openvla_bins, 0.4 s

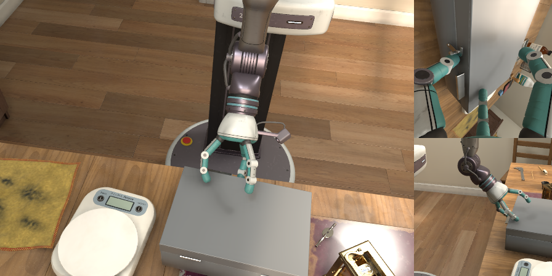R 45 80 738, -15 99 4, -49 -4 -87, 83, tips 0 -42 123, 50 29 124, -38 22 123. Camera 703, 5 -66 -75

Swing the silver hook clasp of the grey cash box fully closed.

128 128 129 126 118 128 180 128 127 128 128 128 128 128 128 128
